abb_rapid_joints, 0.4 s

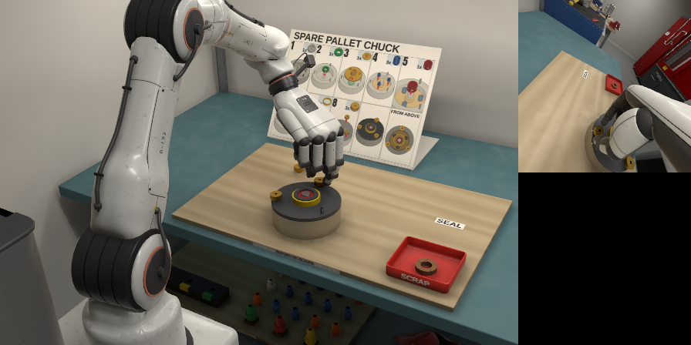R joints -10 28 90 -63 100 97, 614 -34 97, 0 0 -100, -31 -95 0, 12, tips 21 42 176, 22 90 177, 9 62 105, -14 57 94, -30 56 84. Torso joints 481. Base. Camera -450 -595 776, 72 49 -49, 53 -85 -6
MoveAbsJ [-9.7,28.1,89.7,-63.0,99.5,97.1], vmax, fine, tool0;
g_MoveTo 12.3;
Set_thumb [21.5,42.1,175.8];
Set_index [22.1,89.7,177.2];
Set_middle [8.5,61.8,104.7];
Set_ring [-14.5,57.0,93.6];
Set_little [-30.5,55.8,84.0];
Set_torso [481.3];
Set_base [0.0,0.0,0.0];

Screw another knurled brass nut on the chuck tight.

MoveAbsJ [-10.0,27.4,92.2,-62.6,95.2,97.2], vmax, fine, tool0;
g_MoveTo 7.0;
Set_thumb [21.4,46.2,175.4];
Set_index [23.0,85.2,177.2];
Set_middle [8.7,61.3,104.1];
Set_ring [-14.6,56.9,92.6];
Set_little [-29.4,55.8,84.3];
